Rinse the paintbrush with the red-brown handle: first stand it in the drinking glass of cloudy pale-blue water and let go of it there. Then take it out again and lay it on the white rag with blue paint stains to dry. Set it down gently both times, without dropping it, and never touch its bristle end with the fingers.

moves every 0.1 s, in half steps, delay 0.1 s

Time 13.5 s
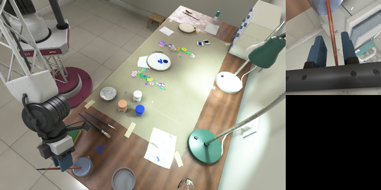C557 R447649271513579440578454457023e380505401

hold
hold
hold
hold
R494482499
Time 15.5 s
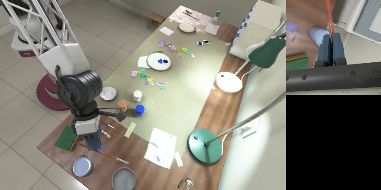C557 R478634284516579440501439420005e390503413

R578528530507540468500e547522500
R576532531507538468500
R576532531509538467500
R578532530509540467500
R576536531509540467500
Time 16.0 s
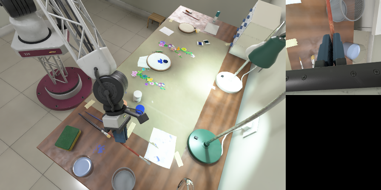C557 R498642292517579441456452424005e402510413

R577538533509538467500
R576538531509538467500
R578538530510538469500
R576540529510540469500
R576538531510538469500
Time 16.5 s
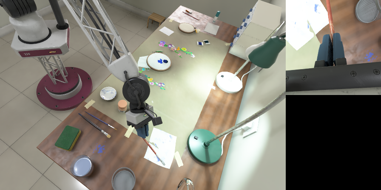C557 R518652301519579441421476444005e414520414

R570538530508536470500
R565532527506532472500
R551526520506526478500
R538520514507520484500
R520510508504510491500
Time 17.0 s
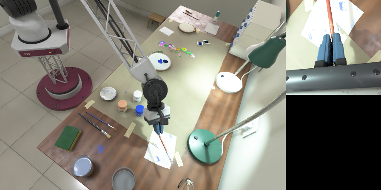C557 R533660307520578441406498466005e424530415

hold
hold
R500500500500500500500
hold
R498512502
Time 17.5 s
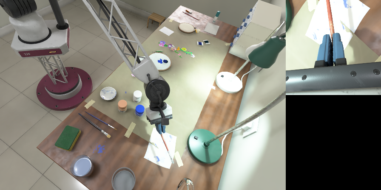C557 R534660307520578441405500468005e424530415

R495532505
R493548508
R491554508
R493546508
R497534505
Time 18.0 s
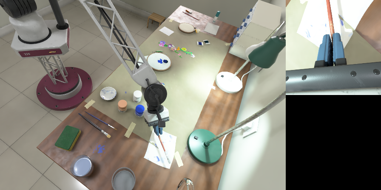C557 R533671309520579441405500468005e426535414

R500520502
R498518500
R498514500
hold
hold
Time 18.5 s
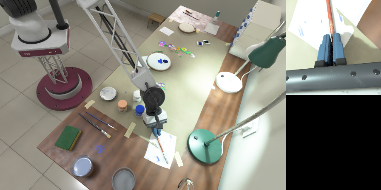C557 R532675309520578441405500468005e427538413

R500500500500502500517
hold
hold
hold
hold
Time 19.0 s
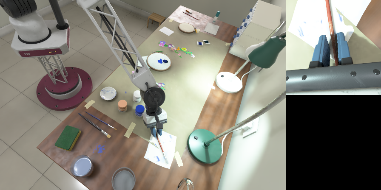C557 R532675309520578441405500468022e427538414

hold
R500496500500500500518
R500474502
R499444504500500500540
R494412520500500500540e477436525
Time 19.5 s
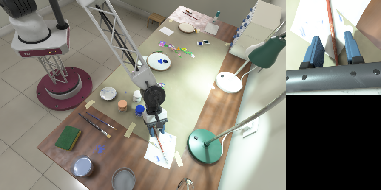C557 R532670310520578441405500468054e425534415

R489398535500500500540
R486398548
R483412553
R484434548
R487452535
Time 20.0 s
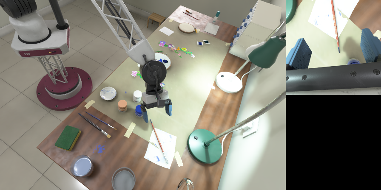C557 R529646321520578441405500468094e416516426

R494476518
R497492507
hold
hold
hold
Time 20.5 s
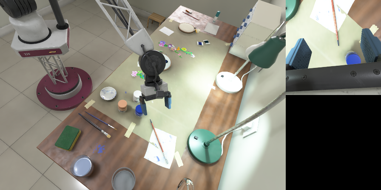C557 R528643323520578441405500468094e414514428

hold
hold
hold
hold
hold
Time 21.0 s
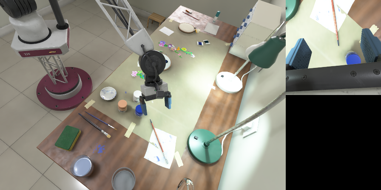C557 R528643323520578441405500468094e414514428

hold
hold
hold
hold
hold
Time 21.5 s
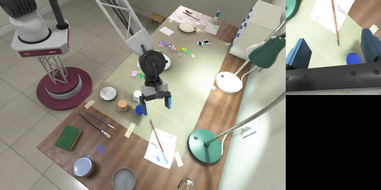C557 R528643323520578441405500468094e414514428

hold
hold
hold
hold
hold
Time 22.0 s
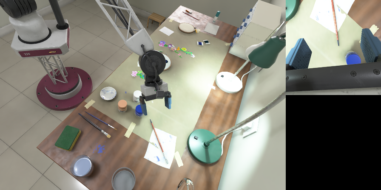C557 R528643323520578441405500468094e414514428

done
